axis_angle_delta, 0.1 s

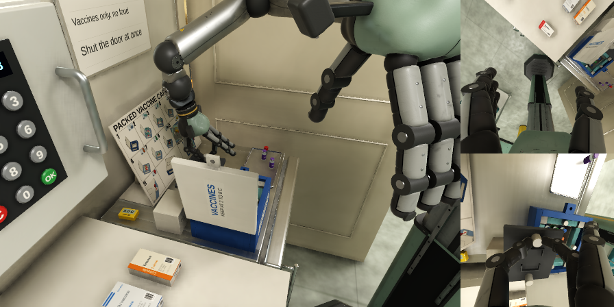R 450 -454 182, -27 5 -96, -91 32 27, 12, tips 0 -15 144, 23 84 143, 0 14 146, -23 88 141. L 406 59 527, 0 0 -100, 0 -100 0, 126, tips 0 76 145, 23 -74 147, 0 -74 147, -23 -74 147. Base. Camera 595 230 665, -26 -78 -57, -95 31 1

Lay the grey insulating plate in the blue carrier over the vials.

right position: -4.9 3.7 -0.7; rotation: 0.06 0.97 -0.25 1.6; gripper: 0.0; thumb: 0.0 1.7 -0.8; index: 0.0 0.5 -0.4; middle: 0.0 -2.8 -1.5; ring: 0.0 0.0 0.0
left position: 0.0 0.1 0.0; rotation: -0.68 0.66 0.34 0.1
base: 0.0 0.0 0.0
